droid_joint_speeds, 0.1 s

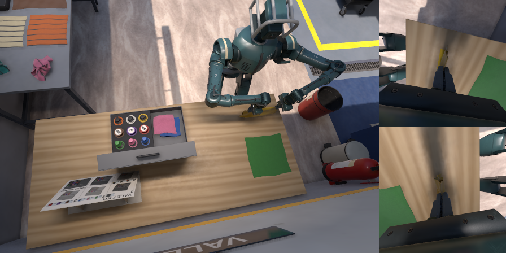R joints 88 22 -86 108 94 -94 -5, 372 -32 126, -8 0 -100, -100 0 8, 2. L joints 107 47 -108 119 103 -82 -21, 372 172 128, -8 0 -100, 100 0 -8, 2. Torso joints 365. Base. Camera 797 -637 1287, -30 14 -94, 16 98 10

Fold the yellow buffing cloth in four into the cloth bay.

[0.02, -0.11, -0.20, -0.47, 0.17, 0.10, -0.37, 0.97, -0.19, -0.24, -0.05, -0.55, 0.16, -0.08, -0.33, 0.97, 0.000, 0.000, 0.000, 0.00]
